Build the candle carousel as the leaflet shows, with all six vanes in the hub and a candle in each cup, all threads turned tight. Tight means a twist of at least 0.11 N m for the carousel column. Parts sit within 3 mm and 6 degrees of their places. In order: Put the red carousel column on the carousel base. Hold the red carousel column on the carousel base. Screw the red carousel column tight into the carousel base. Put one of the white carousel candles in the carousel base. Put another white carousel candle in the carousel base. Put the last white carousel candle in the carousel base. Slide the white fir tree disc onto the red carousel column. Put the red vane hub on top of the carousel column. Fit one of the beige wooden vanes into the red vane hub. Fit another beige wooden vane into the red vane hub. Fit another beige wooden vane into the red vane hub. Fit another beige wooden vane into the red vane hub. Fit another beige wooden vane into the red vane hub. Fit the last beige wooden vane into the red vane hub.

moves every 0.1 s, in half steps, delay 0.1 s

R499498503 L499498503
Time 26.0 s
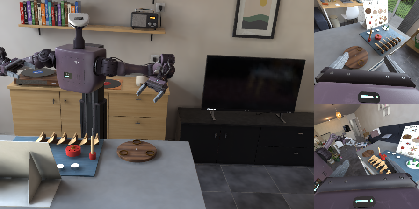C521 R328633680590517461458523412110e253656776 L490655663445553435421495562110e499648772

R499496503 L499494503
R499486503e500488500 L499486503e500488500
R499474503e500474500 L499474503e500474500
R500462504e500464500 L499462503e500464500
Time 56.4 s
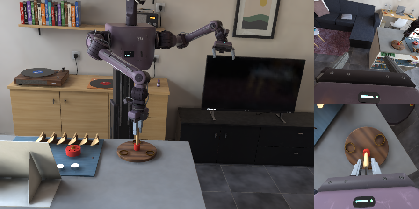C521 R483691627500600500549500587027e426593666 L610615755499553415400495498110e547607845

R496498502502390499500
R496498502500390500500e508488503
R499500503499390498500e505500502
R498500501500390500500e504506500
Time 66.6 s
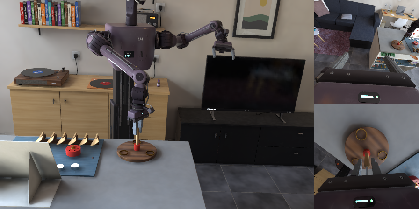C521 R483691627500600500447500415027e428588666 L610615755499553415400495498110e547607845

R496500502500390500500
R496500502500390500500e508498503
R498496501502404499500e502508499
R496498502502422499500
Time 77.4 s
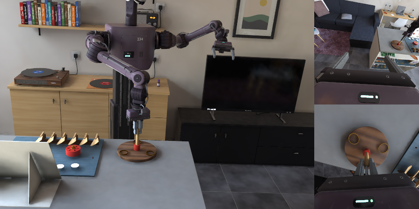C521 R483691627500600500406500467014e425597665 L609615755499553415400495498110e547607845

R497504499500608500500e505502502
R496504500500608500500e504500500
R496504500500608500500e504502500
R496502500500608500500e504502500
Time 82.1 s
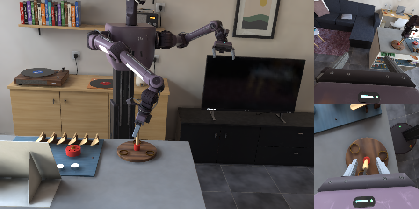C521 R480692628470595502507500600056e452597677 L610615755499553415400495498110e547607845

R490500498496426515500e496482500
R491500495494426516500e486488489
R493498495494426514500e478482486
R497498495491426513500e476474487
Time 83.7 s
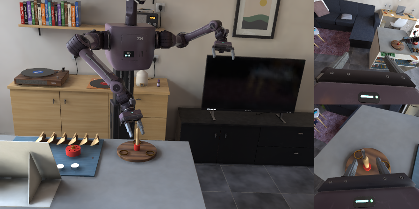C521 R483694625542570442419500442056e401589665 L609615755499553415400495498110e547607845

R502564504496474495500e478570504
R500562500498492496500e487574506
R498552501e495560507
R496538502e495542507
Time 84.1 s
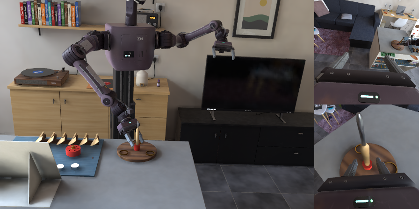C521 R484707626552567447429500430056e395602666 L609615755499553415400495498110e547607845

R496518502
R496504502
hold
hold
hold
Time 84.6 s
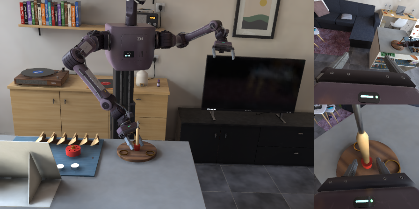C521 R484711626552567447429500430056e394608666 L609615755499553415400495498110e547607845

R498500501500500500460
R498498501500500500460
R496498502500500500460
hold
R498498501500500500460
R498498501500500500466
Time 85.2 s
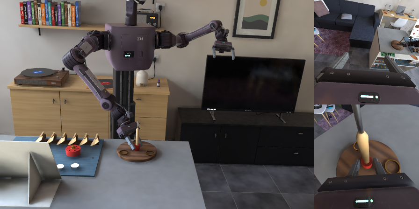C521 R484711626552567447429500430034e394608666 L609615755499553415400495498110e547607845

hold
R499500503500506500500e499512503
R498502501500514500500e496526506
R498502501499522498500e495536509
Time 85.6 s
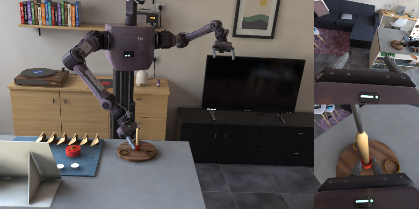C521 R484711626551567446428500431031e394609667 L609615755499553415400495498110e547607845

R496502500501528497500e498540510
R496502500502530499500
R496502500502530499500
R496502500500528500500
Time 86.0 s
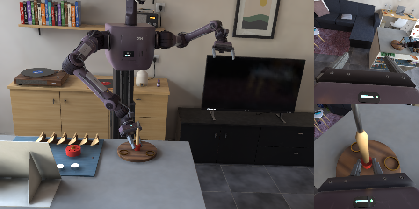C521 R484711626541567438417500445031e393615668 L609615755499553415400495498110e547607845

R494502501500524500500
R494502501502520499500
R496502502502516499500
R496502500500510500500
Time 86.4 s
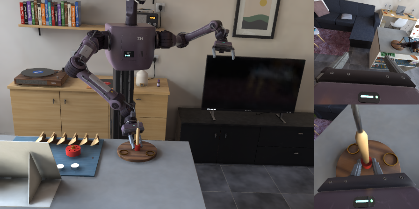C521 R484711625530567432408500460031e396619669 L610615755499553415400495498110e547607845

hold
hold
R496502500500502500529
hold
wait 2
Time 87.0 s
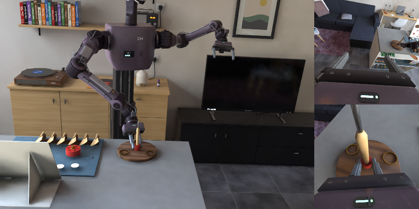C521 R484711625527566430407500464030e396620669 L609615755499553415400495498110e547607845

hold
hold
R497492508
R491478522
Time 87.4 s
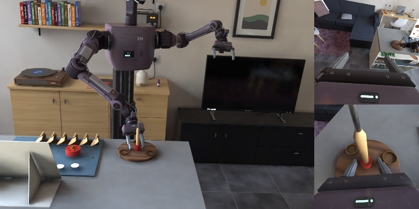C521 R483712625527567430407500464059e397621669 L609615755499553415400495498110e547607845

R485464534
R482460540
R474460537503500501500
R452460521504504500500
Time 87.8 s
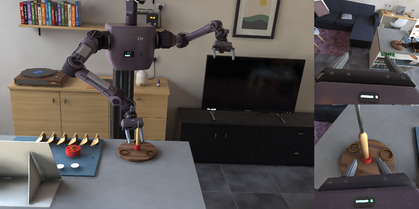C521 R481705632527566430407500464059e391618670 L609615755499553415400495498110e547607845

R430462503504506498500
R407468483506508499500
R393472467511512499500
R390478460510514497500
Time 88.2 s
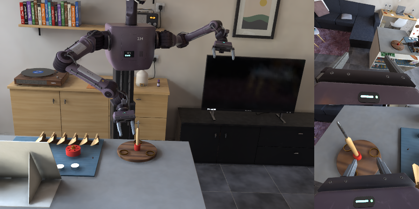C521 R467697633524569432405502468059e376613674 L610615755499553415400495498110e547607845

R391482453510514497500
R394486447511514499500
R398490440512514501500
R402496434512514501500
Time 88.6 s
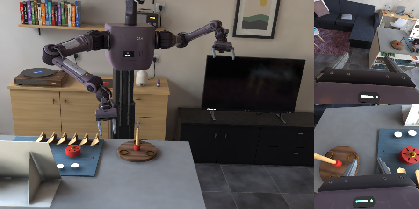C521 R443693622518574435402505479059e361607683 L609615755499553415400495498110e547607845

R403500432512516501500e485482510
R403502432512518501500
R403504432512518501500
R403510433512518501500
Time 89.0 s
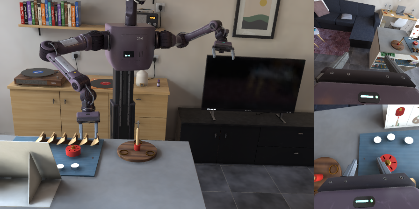C521 R421693607510580441401506491059e357603686 L609615755499553415400495498110e547607845

R402514436512518503500
R401522441513518505500
R401526443512518503500
R404530449512518503500e542510467
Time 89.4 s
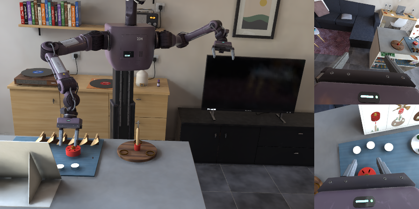C521 R399696592501586449400504506059e359604684 L609615755499553415400495498110e547607845

R412532456512518503500
R429524463509514505500
R449520478506510504500
R474508492
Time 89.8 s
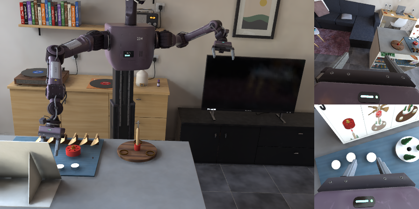C521 R381703582493590457402501518059e369607677 L609615755499553415400495498110e547607845

R492500502
hold
hold
hold
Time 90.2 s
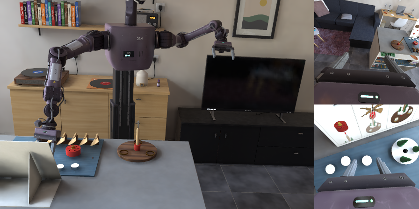C521 R377705580492591458402501521059e371608676 L609615755499553415400495498110e547607845

hold
R502500499
hold
hold
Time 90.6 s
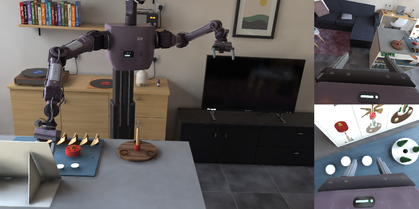C521 R378705580492591458402500521059e372608676 L609615755499553415400495498110e547607845

hold
R499516503
R497534504
R497540504
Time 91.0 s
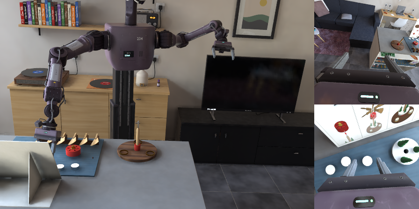C521 R378706580492590458402501521059e372609675 L609615755499553415400495498110e547607845

R498534501
R499518503
R501504502500500500500
hold
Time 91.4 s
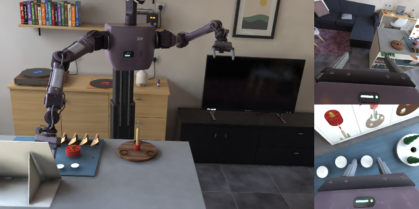C521 R378714580492591458402500520059e376613674 L609615755499553415400495498110e547607845

hold
hold
hold
R497498504
hold
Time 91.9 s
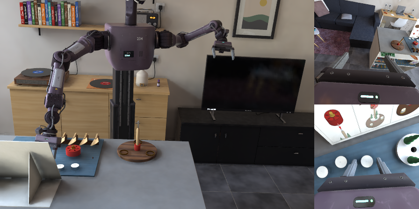C521 R378714580492591459402500521059e376614674 L609615755499553415400495498110e547607845

hold
hold
R499498503500500500472
hold
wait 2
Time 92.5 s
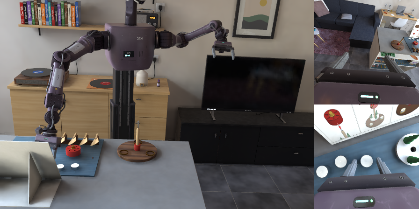C521 R377714580492591459402500521059e376613674 L609615755499553415400495498110e547607845

hold
hold
hold
hold
R502484504500500500494
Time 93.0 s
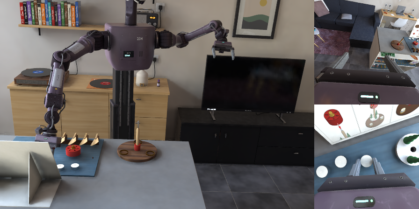C521 R377714580492591459402500521037e376613674 L609615755499553415400495498110e547607845

R510460506500498500500
R534452515500490500500
R569464529500482500500
R595476536500476500500
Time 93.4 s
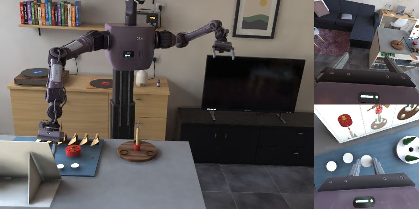C521 R383706582494591458401500515037e371609676 L609615755499553415400495498110e547607845

R607480537500474500500
R612486535500472500500
R614490529500472500500e520492486
R615492527502474499500e531494481
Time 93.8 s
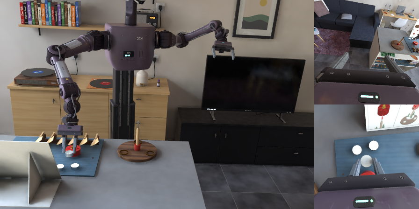C521 R407703590502590457400500495037e369606677 L609615755499553415400495498110e547607845

R613496528502474499500e538498477
R611498528500472500500
R611502533500472500500
R610504540499472498500
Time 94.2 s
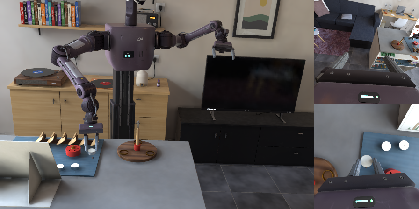C521 R433702596510591459403500474037e376606672 L609615755499553415400495498110e547607845

R604508550499472498500
R597510558499474498500
R587514565500476500500
R572516561500478500500
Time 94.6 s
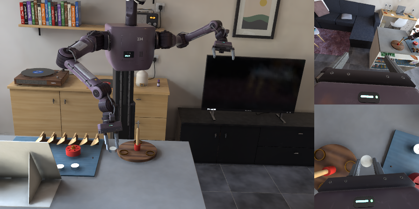C521 R456704607519590462411500455037e384608669 L609615755499553415400495498110e547607845

R551512551502482499500
R530506534502490499500
R510502515
R500500504
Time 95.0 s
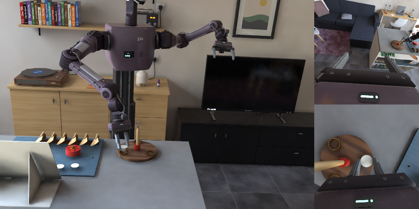C521 R467707617523591465416500445037e388610668 L610615755499553415400495498110e547607845

hold
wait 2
R498500501
R498504501
R496508502
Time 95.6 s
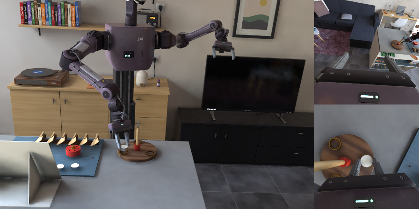C521 R467707617523591465416500446037e389610668 L609615755499553415400495498110e547607845

R496510502
R496508502
R496508502
R498510501
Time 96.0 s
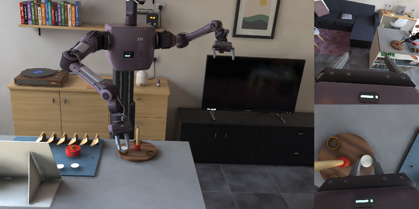C521 R467709617523591465416500446037e389611668 L609615755499553415400495498110e547607845

R498510501
R498508501
R496504502
hold
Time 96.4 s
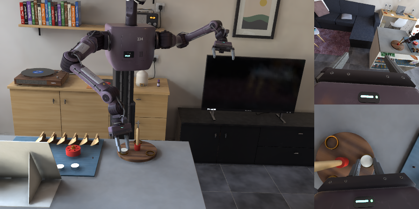C521 R467711617523591465416500446037e390612668 L609615755499553415400495498110e547607845

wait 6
R496500502500500500523
hold
hold
hold
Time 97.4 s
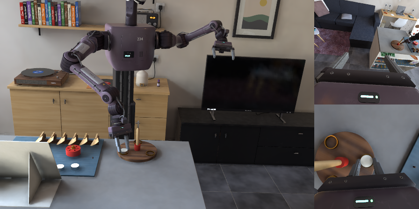C521 R467712617523591465416500446037e390612668 L609615755499553415400495498110e547607845

hold
hold
R498484501
R498460501e496478497
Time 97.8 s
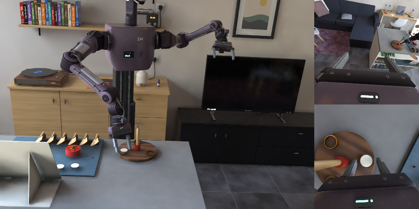C521 R466712617523591465416500446060e390612668 L609615755499553415400495498110e547607845

R482450491499506498500e482470500
R457458474499514498500
R429472459500524500500
R408484447500534500500
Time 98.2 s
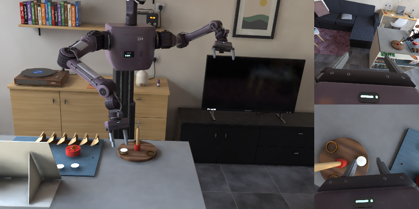C521 R460702613521591463412500452060e385607669 L610615755499553415400495498110e547607845

R395492440500538500500
R393494439500540500500
R394494438500540500500
R395498440500540500500
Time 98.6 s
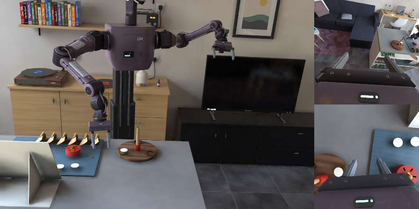C521 R438700599509591459402501480060e379606671 L609615755499553415400495498110e547607845

R395500440498540501500
R395504440499540503500
R397508443501538502500e526506490
R402512445500536500500e534510488
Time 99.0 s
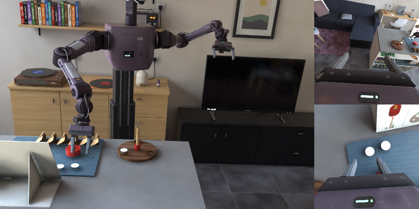C521 R415701585495591458401500511060e379608672 L609615755499553415400495498110e547607845

R415514452498530501500
R434514465498524501500
R459506480498516501500
R482502495500506500500
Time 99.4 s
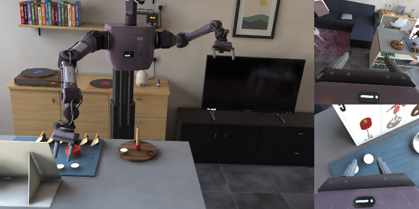C521 R398704575487591460405500532060e386611669 L609615755499553415400495498110e547607845

hold
R499498503
hold
R498508501
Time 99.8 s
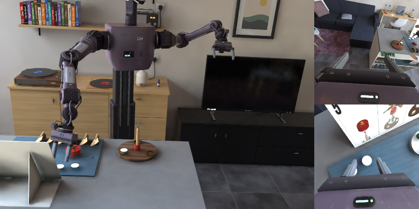C521 R397705575486591460406500533060e388611669 L609615755499553415400495498110e547607845

R498526501
R499536503
R499536503
R497526504
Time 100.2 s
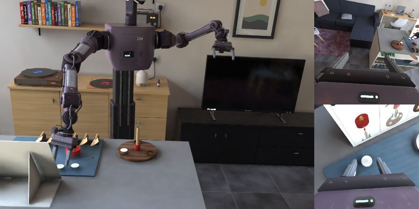C521 R397711575486591460406500533060e391614669 L609615755499553415400495498110e547607845

R497512504
hold
hold
hold
R499498503500500500472
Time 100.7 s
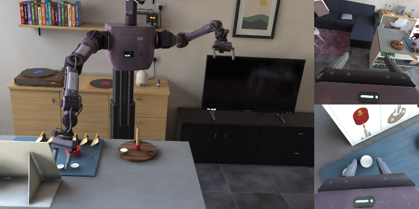C521 R397713575486591460406500533060e393617669 L609615755499553415400495498110e547607845

hold
hold
hold
hold
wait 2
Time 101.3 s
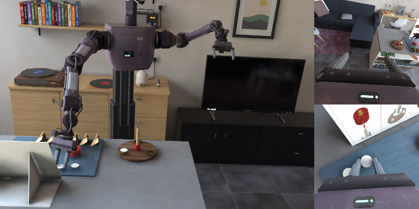C521 R397713575486591460406500533037e393617669 L609615755499553415400495498110e547607845

hold
R501484506500500500494
R503458512500498500500
R515448531500492500500
R531456556500484500500e419472526
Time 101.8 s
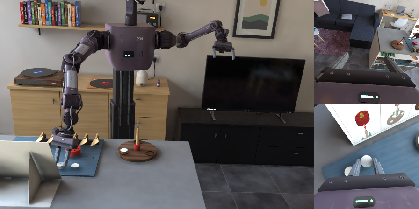C521 R397709576486591460405500532037e389614669 L609615755499553415400495498110e547607845

R545462574499478498500
R558464583499472498500
R573466587502470499500
R585474583503468501500
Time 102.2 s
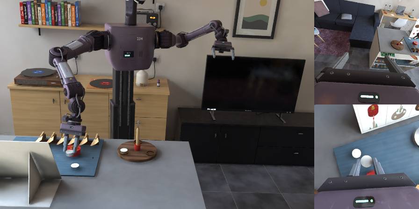C521 R407700591493590457401500516036e371608676 L609615755499553415400495498110e547607845

R592482580500466500500
R597488573500466500500
R600494569502468499500e518496487
R605498565502468499500
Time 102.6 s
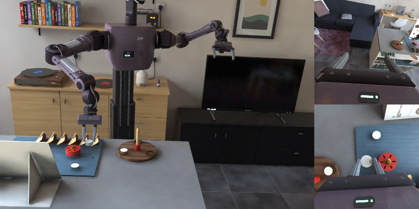C521 R427695608503590457400500491036e367606678 L609615755499553415400495498110e547607845

R606500562500468500500
R605508565500468500500
R601512567502466499500
R597518568501466497500
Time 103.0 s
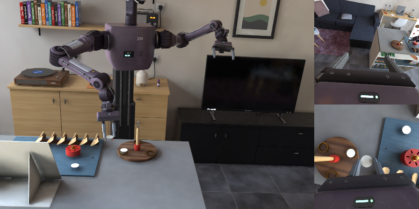C521 R451696622513591460405499467036e374607674 L609615755499553415400495498110e547607845

R594524570499468498500
R588530571500470500500e556520482
R580532566500472500500e557518484
R563528552500478500500
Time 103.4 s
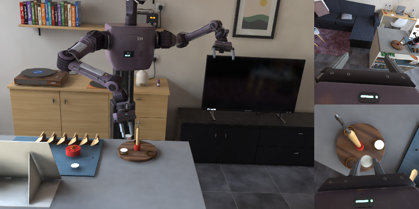C521 R472702638523591465417500445036e386612670 L609615755499553415400495498110e547607845

R542520537501484497500
R519510520501492497500
R501502506
hold
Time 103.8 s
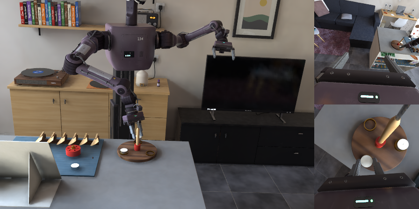C521 R483707646528591468424500435036e393615668 L610615755499553415400495498110e547607845

hold
R498500501
R499504503
R496508502
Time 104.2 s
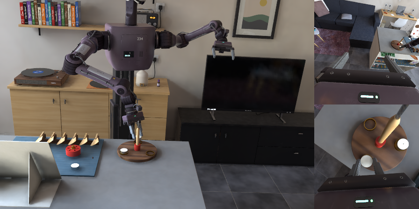C521 R483707646528591468424501435036e393615668 L609615755499553415400495498110e547607845

R496510502
R496510502
R496510502
R498510501
